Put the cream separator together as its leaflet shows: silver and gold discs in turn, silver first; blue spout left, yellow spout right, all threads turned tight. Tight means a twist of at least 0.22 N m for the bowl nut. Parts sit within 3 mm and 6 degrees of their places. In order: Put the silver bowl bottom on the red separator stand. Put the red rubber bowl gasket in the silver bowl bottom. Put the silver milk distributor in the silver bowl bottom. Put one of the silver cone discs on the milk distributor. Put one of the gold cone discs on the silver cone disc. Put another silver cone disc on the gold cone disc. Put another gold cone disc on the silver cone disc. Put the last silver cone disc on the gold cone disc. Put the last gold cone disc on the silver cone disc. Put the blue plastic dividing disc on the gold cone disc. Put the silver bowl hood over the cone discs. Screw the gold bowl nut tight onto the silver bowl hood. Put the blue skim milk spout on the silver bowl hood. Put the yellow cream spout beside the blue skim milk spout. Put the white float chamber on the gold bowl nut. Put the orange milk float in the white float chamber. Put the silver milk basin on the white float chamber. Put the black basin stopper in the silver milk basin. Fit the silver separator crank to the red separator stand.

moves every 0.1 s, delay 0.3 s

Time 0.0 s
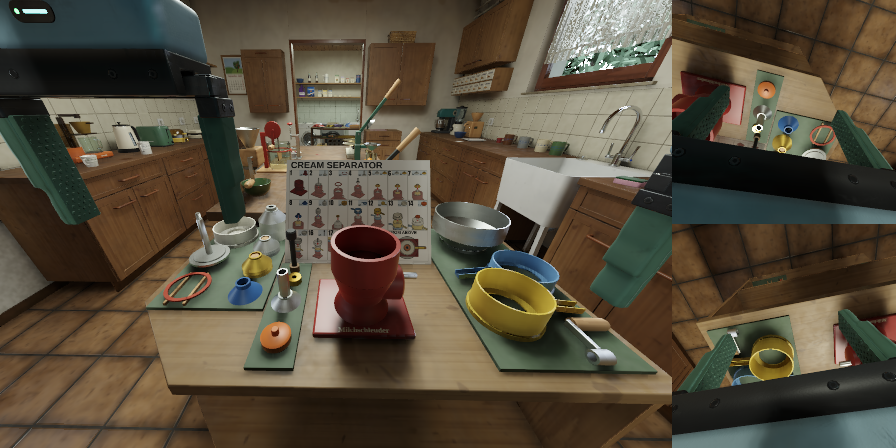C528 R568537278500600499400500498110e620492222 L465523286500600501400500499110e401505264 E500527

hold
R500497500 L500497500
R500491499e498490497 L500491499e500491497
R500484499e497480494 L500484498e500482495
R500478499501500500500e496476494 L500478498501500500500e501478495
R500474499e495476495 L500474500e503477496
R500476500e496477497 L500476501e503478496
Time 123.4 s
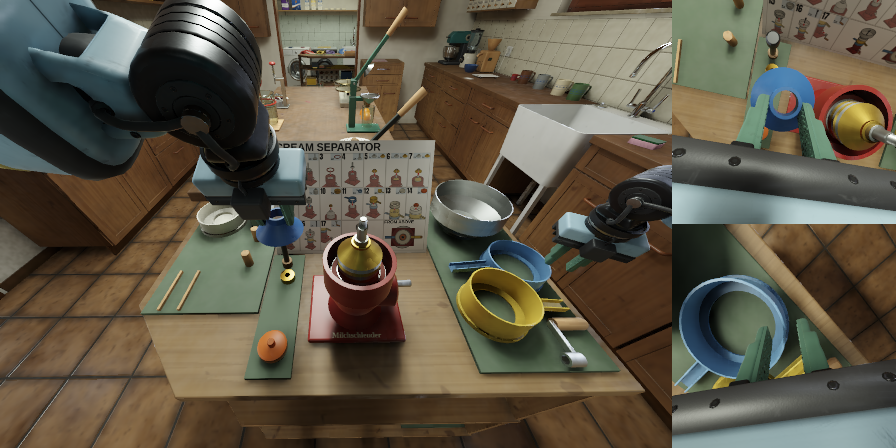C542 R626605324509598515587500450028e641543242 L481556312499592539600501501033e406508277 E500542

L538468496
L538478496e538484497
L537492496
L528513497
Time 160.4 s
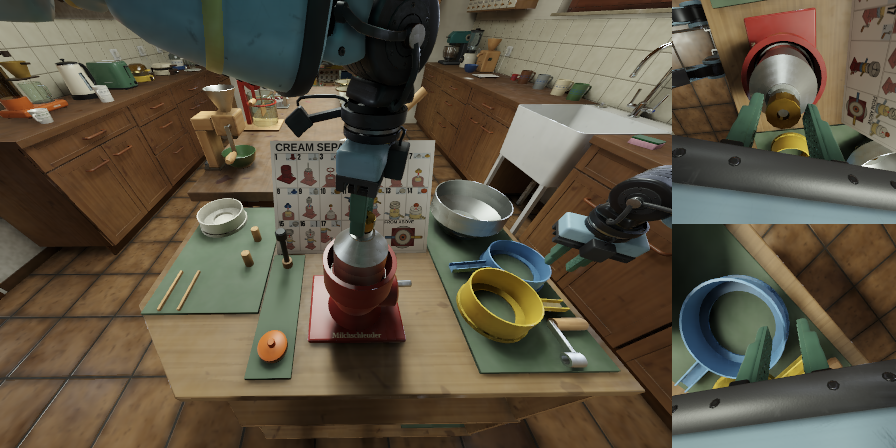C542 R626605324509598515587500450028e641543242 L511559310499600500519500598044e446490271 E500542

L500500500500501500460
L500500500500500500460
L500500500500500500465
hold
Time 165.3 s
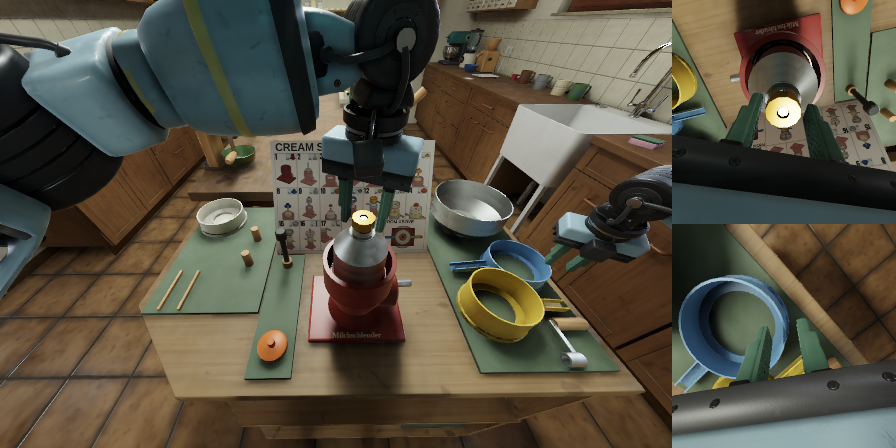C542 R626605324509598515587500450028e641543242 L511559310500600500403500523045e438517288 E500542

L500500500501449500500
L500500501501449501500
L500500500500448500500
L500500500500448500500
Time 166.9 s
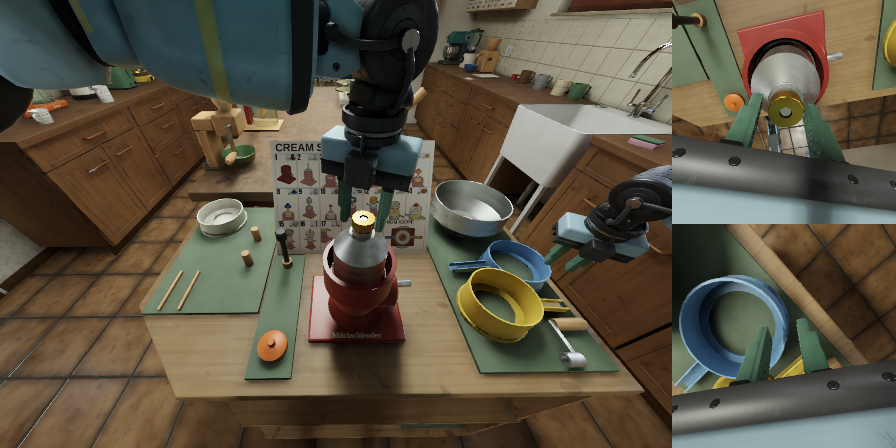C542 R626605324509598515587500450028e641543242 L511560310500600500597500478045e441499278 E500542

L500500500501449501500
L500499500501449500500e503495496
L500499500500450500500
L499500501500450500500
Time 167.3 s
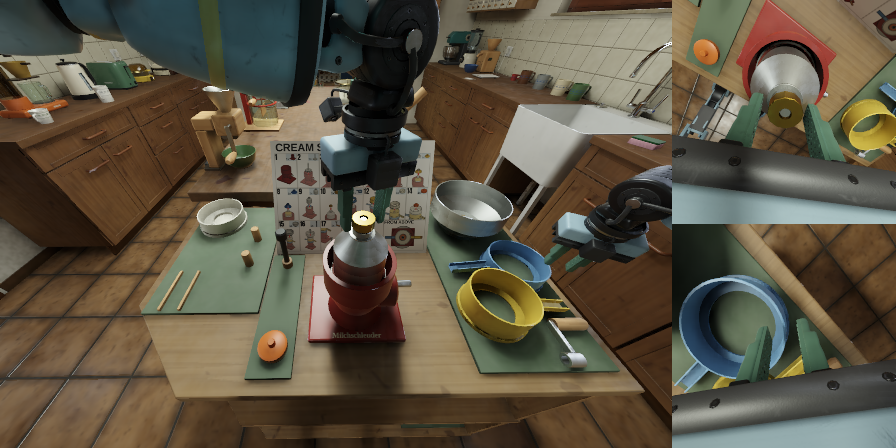C542 R626605324509598515587500450028e641543242 L511559310500600500585500553045e444493274 E500542

L500500500501453500500
L500500499500471500500
L500500500500490500500
hold
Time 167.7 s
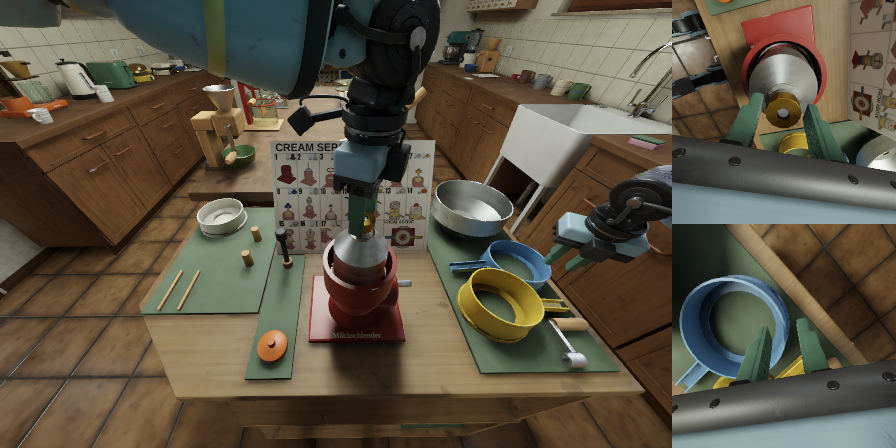C542 R626605324509598515587500450028e641543242 L511559310500600500525500597045e446490271 E500542

hold
L500500500500501500460
L500500500500500500460
L500500500500500500464
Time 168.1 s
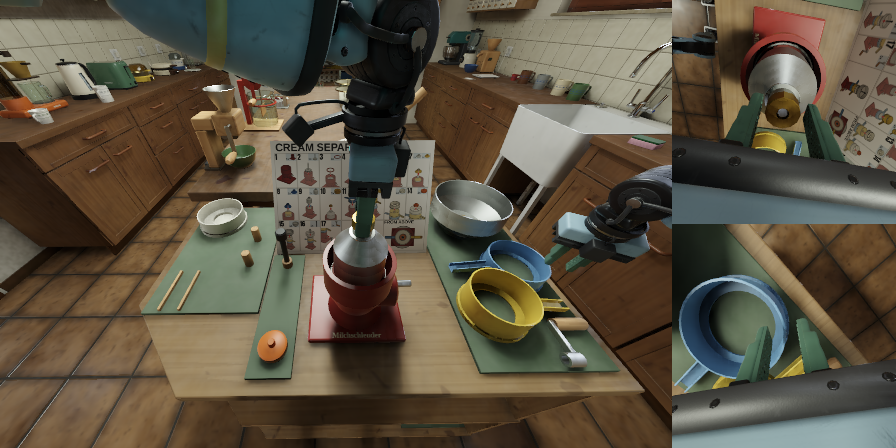C542 R626605324509598515587500450028e641543242 L511559310500600500508500600045e446490270 E500542

hold
L500500500500504500500e497505505
L500500499499522500500e487520519
L500500500499541500500e481534529
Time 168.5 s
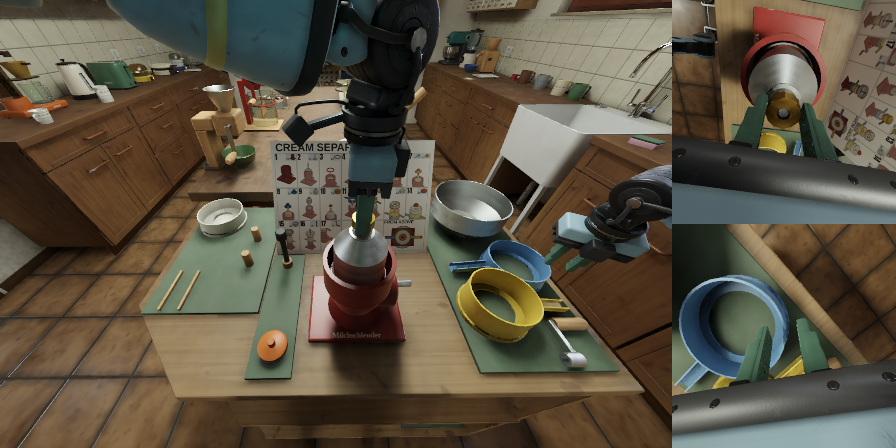C542 R626605324509598515587500450028e641543242 L511559310500600500508500600035e446490270 E500542

L500500500499550500500
L500500500498551500500
L500500499499552500500
L500500499499552500500
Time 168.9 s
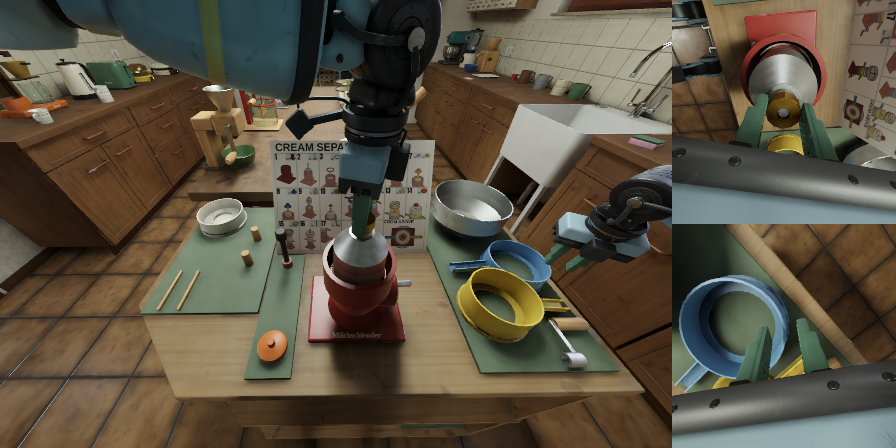C542 R626605324509598515587500450028e641543242 L511559310500600501548500588035e441500279 E500542

L500500499498551500500
L500500498498551500500
L499501498499552500500
L499501498499552500500
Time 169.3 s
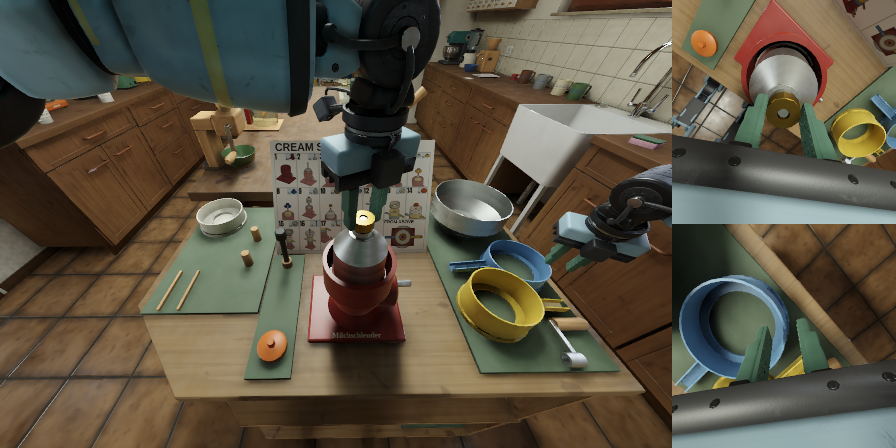C542 R626605324509598515587500450028e641543242 L511559310500600501596500528035e439506283 E500542

L499501499499552500500e499506503
L499501499499552500500
L499501499499551500500
L498501499499551500500
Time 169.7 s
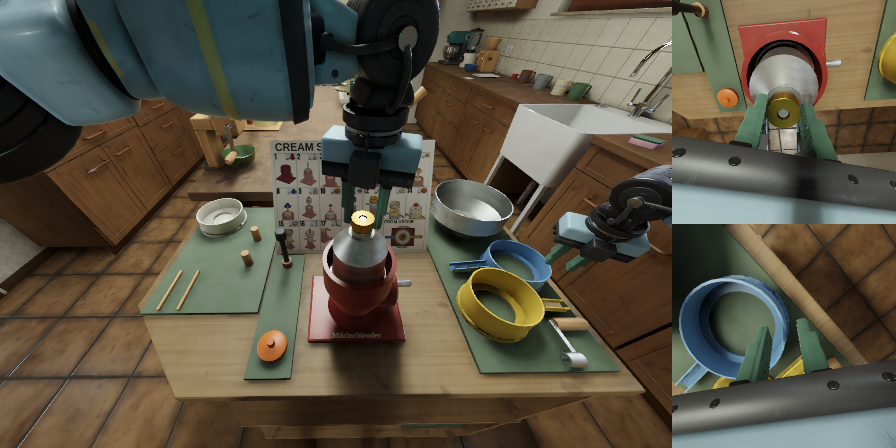C542 R626605324509598515587500450028e641543242 L511559310500600500588500452035e438511285 E500542

L498501499499552500500e499507503
L498501499499552500500
L499501499499551501500
L499501500499551501500
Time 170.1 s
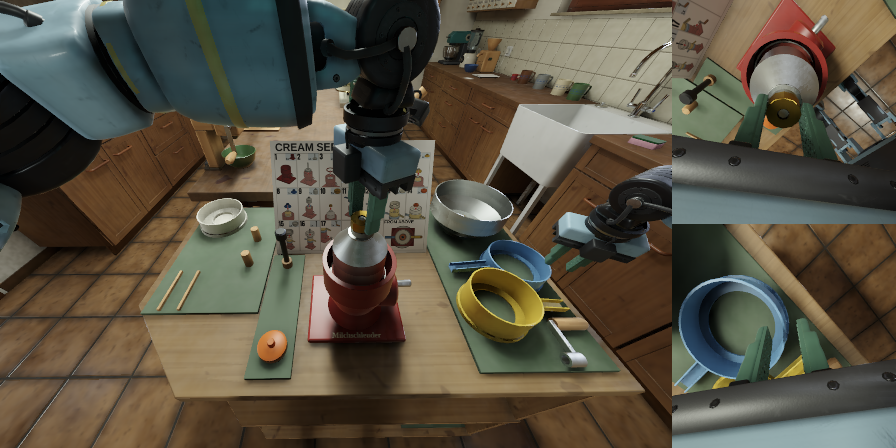C542 R626605324509598515587500450028e641543242 L511559310501600500528500404035e438514287 E500542

L499501500499552500500
L499501500498552500500
L499501500498551500500
L499501500499551500500e500506502
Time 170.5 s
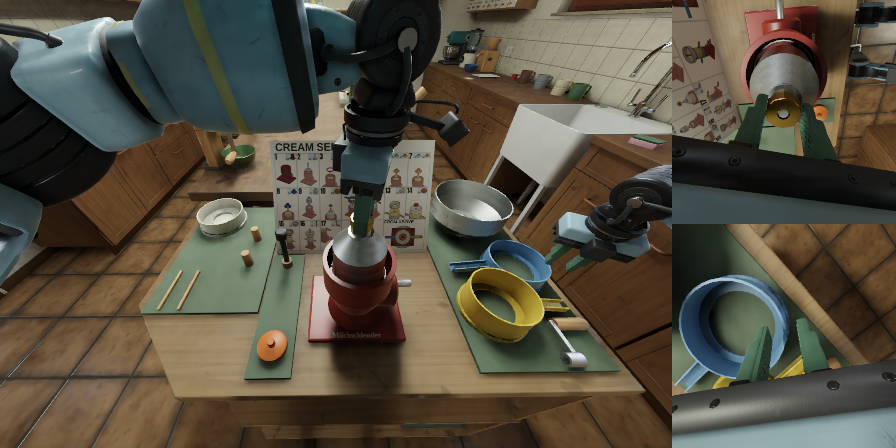C542 R626605324509598515587500450028e641543242 L511559310500600501452501412035e438519289 E500542

L499501500499552500500
L499501500499552501500e501497499
L500501500499552501500
L500501500500551501500e501501500
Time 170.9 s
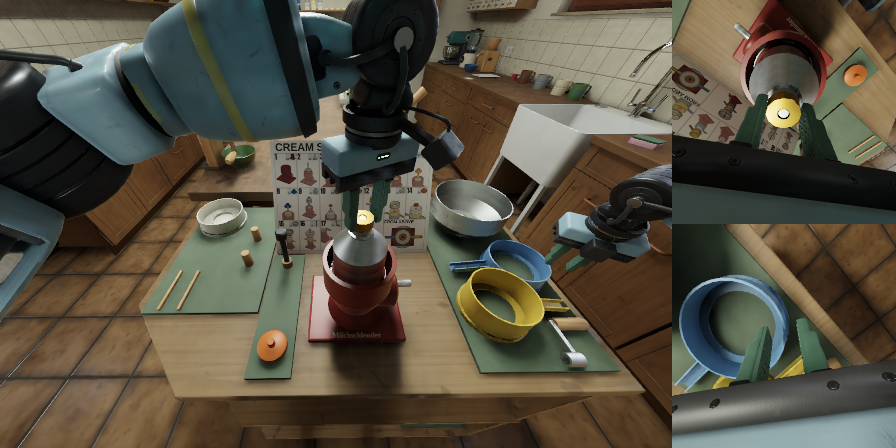C542 R626605324509598515587500450028e641543242 L511559310501600500404501472035e438522290 E500542

L499501500500551500500
L499501501499548500500
L500501501499530500500
L500501500500511500500
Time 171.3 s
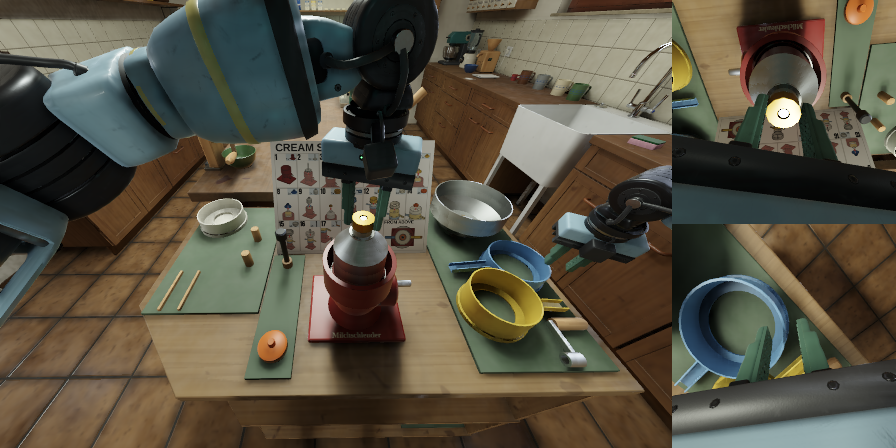C542 R626605324509598515587500450028e641543242 L511559310500600500412500548035e438522290 E500542

hold
hold
L501501501500499500510
hold
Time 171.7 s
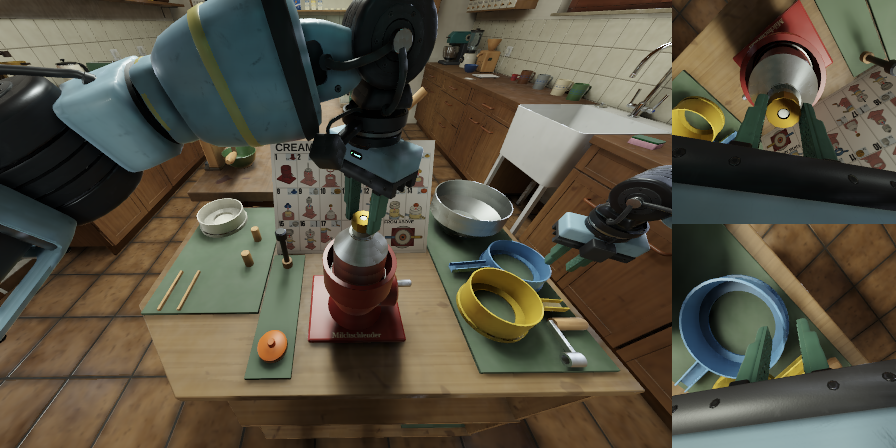C542 R626605324509598515587500450028e641543242 L510560310500600500436500576035e439524291 E500542

hold
hold
L500499499500497500500
L500499499500478500500
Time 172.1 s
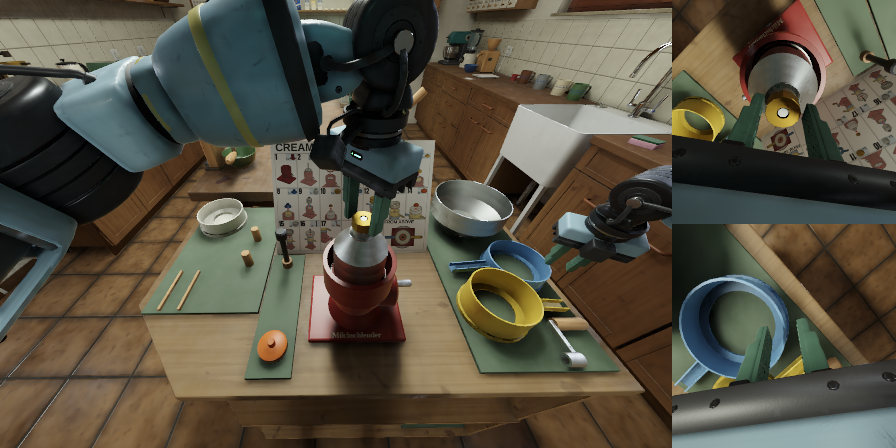C542 R626605324509598515587500450028e641543242 L511560310500600500435500576045e439524290 E500542

L500500500500458500500
L500500500501450500500e498490497
L499500500501449501500
L500500500500449500500
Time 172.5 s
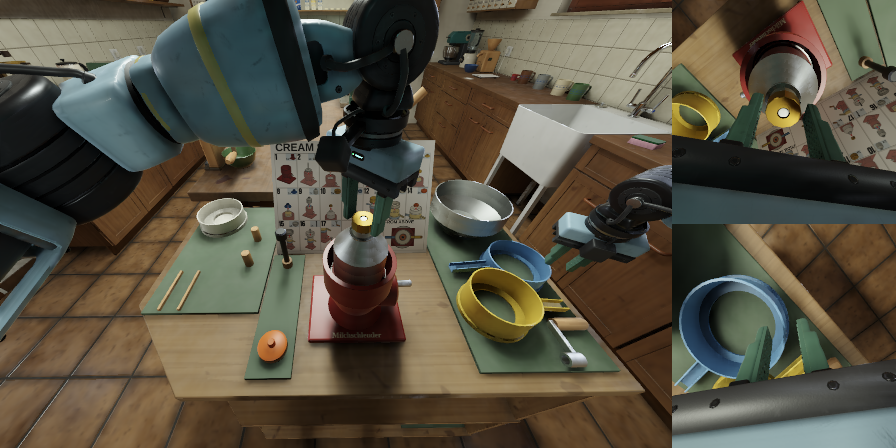C542 R626605324509598515587500450028e641543242 L511560310500600500419500559045e439523290 E500542

L500500500500448500500
L500500501501448500500
L500500500501449500500e499489496
L500500500500449500500
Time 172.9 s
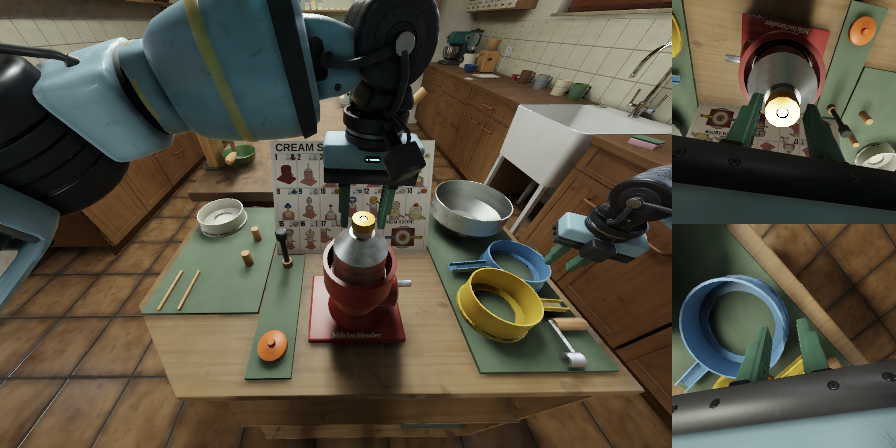C542 R626605324509598515587500450028e641543242 L511560310500600500401500486045e438519289 E500542

L500499500500448500500
L500500500501448500500
L500500500501449500500
L499500500500449500500e501488495
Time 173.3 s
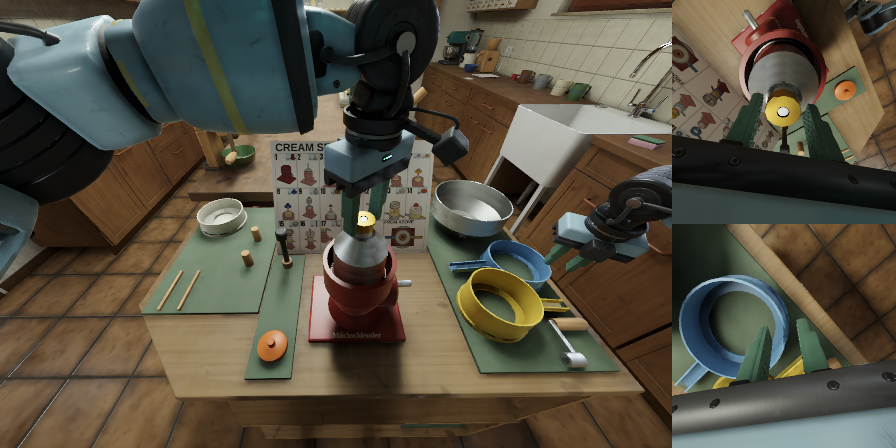C542 R626605324509598515587500450028e641543242 L511560310500600500440500420045e438515288 E500542

L500500500500448500500
L500499500501448501500
L500500500501449501500
L500500500501449500500
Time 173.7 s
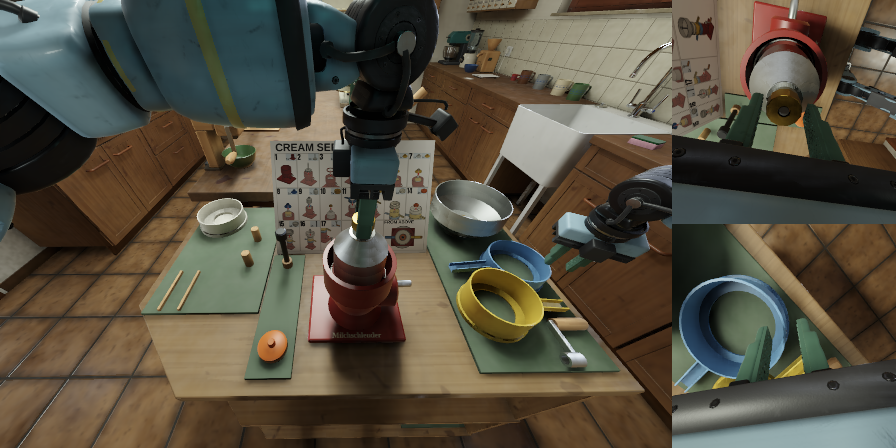C542 R626605324509598515587500450028e641543242 L511560310500600500515500401045e438510285 E500542

L500500500500449500500e502486492
L500500500500448500500
L500499500501448500500
L500500500501449500500
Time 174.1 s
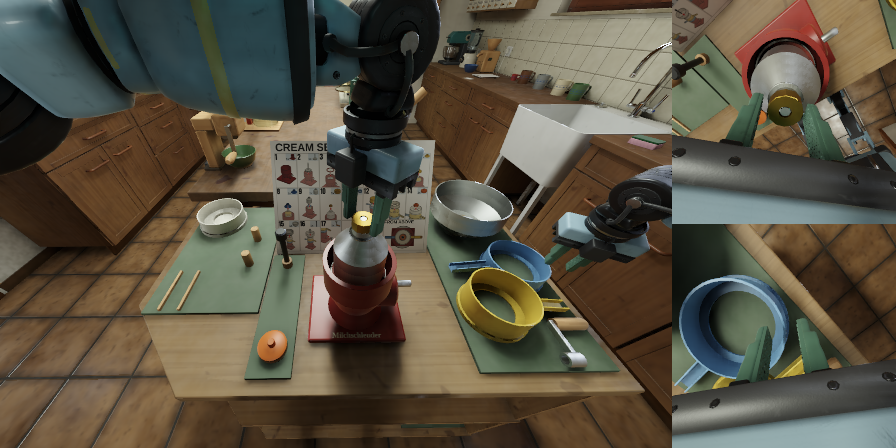C542 R626605324509598515587500450028e641543242 L511560310500600500580500440045e439505283 E500542

L500500500501449500500
L500500500500449501500
L500499500500448500500e507486489
L500500501501448500500
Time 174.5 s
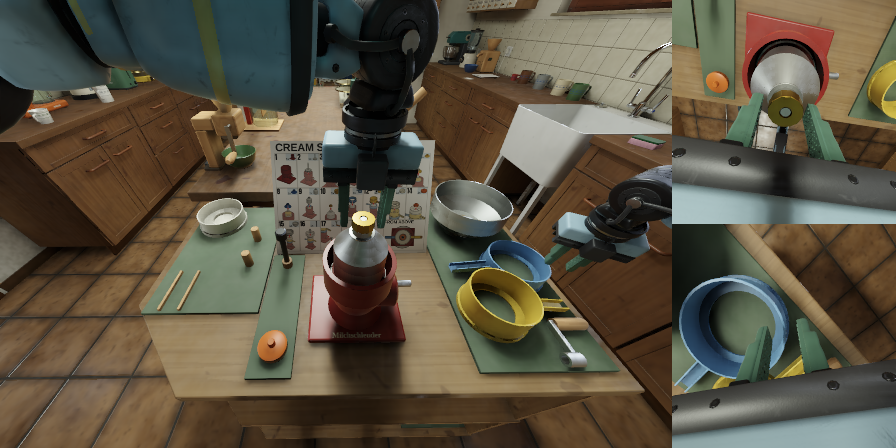C542 R626605324509598515587500450028e641543242 L511560310500600500599500514045e440500279 E500542

L500500500501449501500
L500499500500449500500
L500500500500452500500
L499500500500470500500
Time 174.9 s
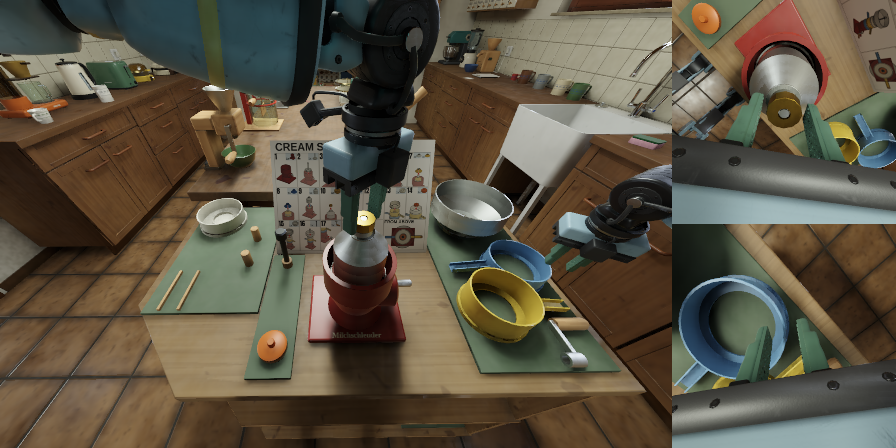C542 R626605324509598515587500450028e641543242 L511559310500600500560500580045e444494274 E500542

hold
L500500500500499500500
hold
L500500500500500500460
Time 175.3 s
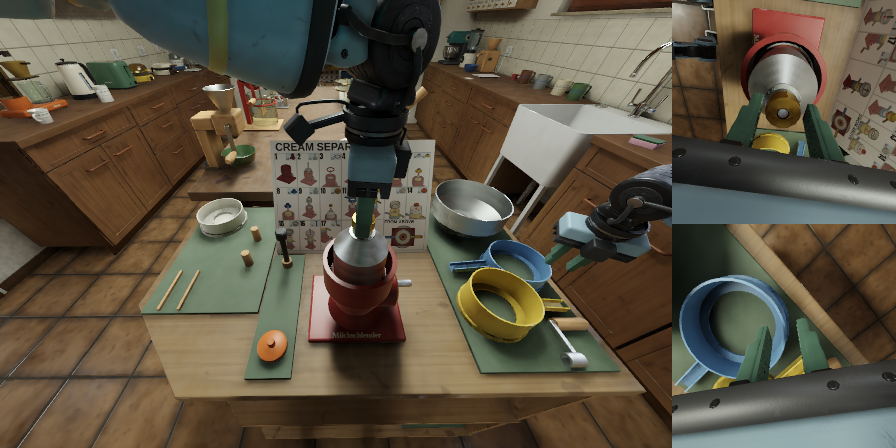C542 R626605324509598515587500450028e641543242 L511559310500600500508500600045e445491272 E500542

L500500500500500500460
L500500500500500500460
L500500500500501500490
L500500500500504500490
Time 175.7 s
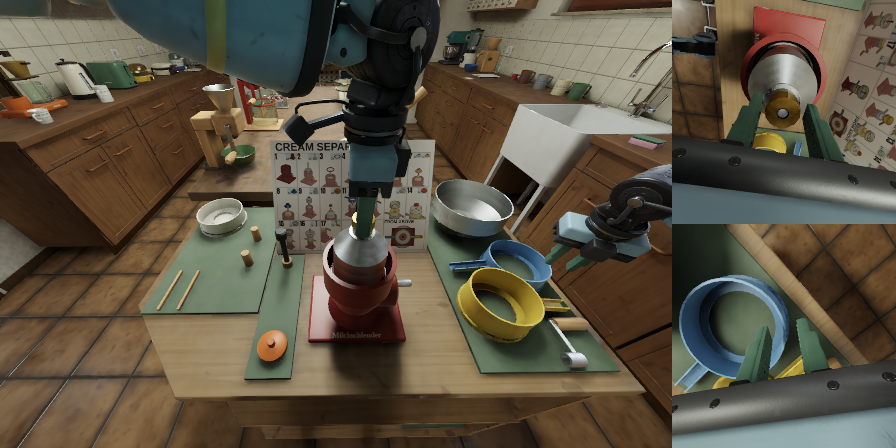C542 R626605324509598515587500450028e641543242 L511559310500600500507500600035e445491272 E500542

L500501500500522500490e490515515
L500501499499542500500e482532528
L500501500499551500500
L500501500498552500500
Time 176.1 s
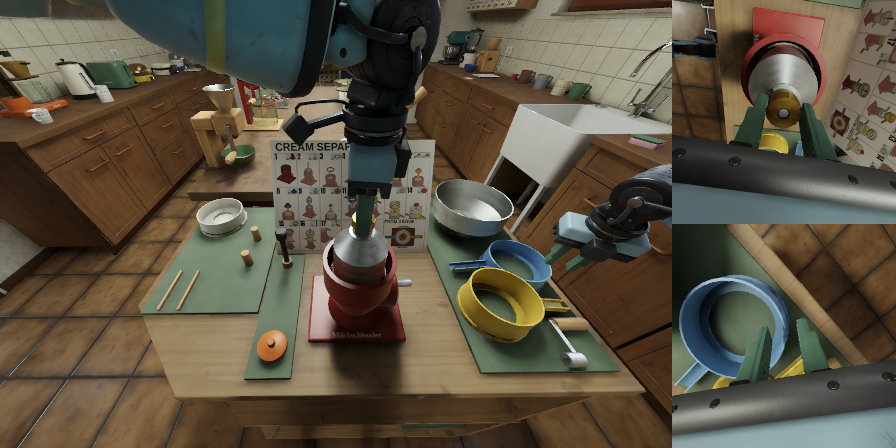C542 R626605324509598515587500450028e641543242 L511560310500600501522499598035e443493274 E500542

L500501499499552500500
L500501499499553500500
L500501499499553500500
L499501499498552500500
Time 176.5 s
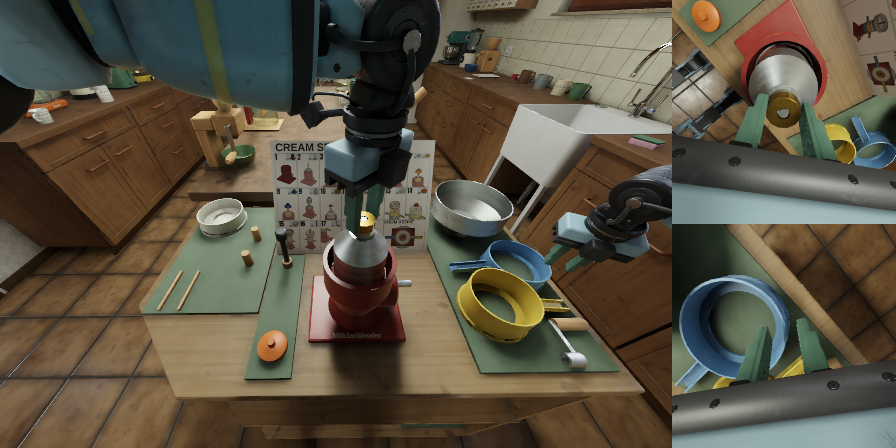C542 R626605324509598515587500450028e641543242 L511560310500600501584500554035e439503281 E500542

L499501498499552500500
L499501499499553500500
L499501499499553501500e500507503
L499501499499552501500
